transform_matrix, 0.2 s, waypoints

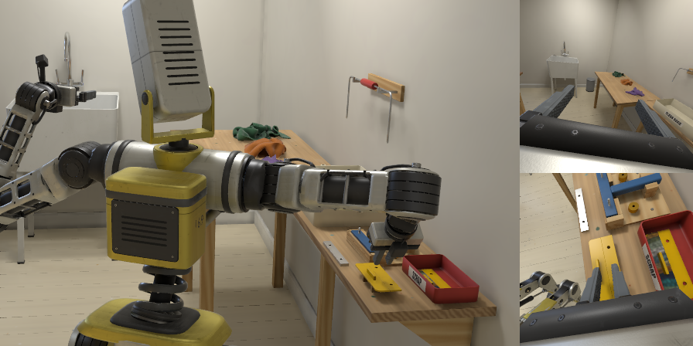R 289 -412 896, 53 26 -81, 44 -90 0, 20. L 372 442 1212, 99 10 -7, 10 -99 -6, 110. Base. Camera -1228 -519 1495, 93 25 -26, 27 -96 4
right matrix: 0.725 0.439 0.531 0.289 0.356 -0.899 0.256 -0.412 0.589 0.004 -0.808 0.896; gripper: 0.020
left matrix: 0.075 0.097 0.992 0.372 -0.052 -0.993 0.101 0.442 0.996 -0.060 -0.069 1.212; gripper: 0.110
base: 0.000 0.000 0.000

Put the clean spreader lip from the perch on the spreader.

right matrix: 0.725 0.440 0.529 0.282 0.356 -0.898 0.259 -0.398 0.589 0.001 -0.808 0.895
left matrix: 0.075 0.097 0.992 0.372 -0.052 -0.994 0.101 0.442 0.996 -0.060 -0.069 1.212
